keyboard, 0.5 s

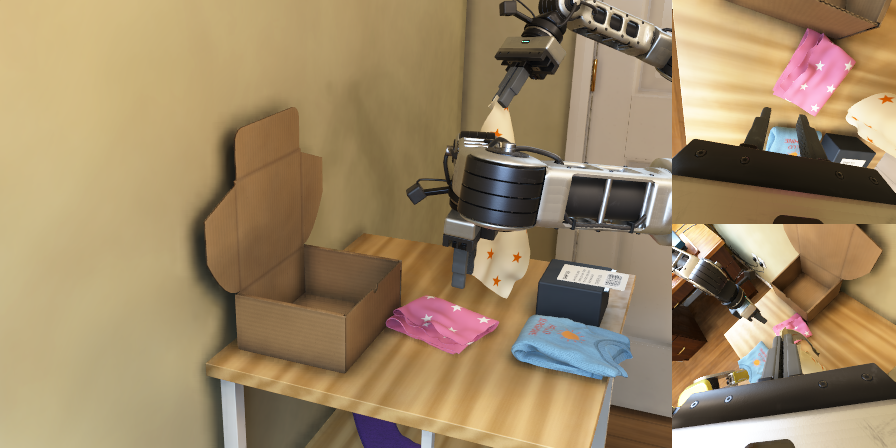R 288 272 1391, -54 72 -44, -55 10 83, 2. L 200 508 1179, -2 99 16, 41 -13 90, 36. Base. Camera 652, 0 34 94, 100 0 0

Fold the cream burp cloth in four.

R> x2
